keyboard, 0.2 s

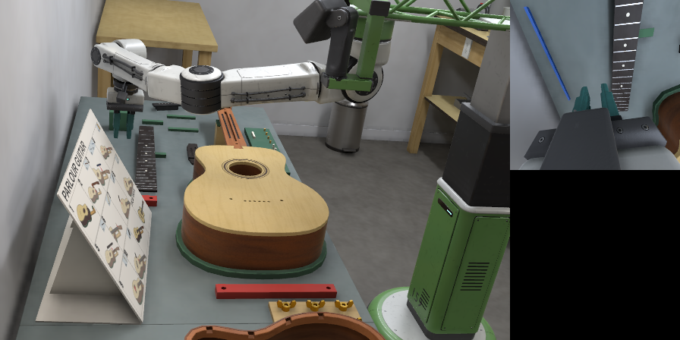R -288 659 1602, -4 100 -1, 97 4 25, 24. Base. Camera 1624, 5 41 91, 99 -12 0

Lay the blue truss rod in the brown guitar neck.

> a46 f20 s17 q1 j1
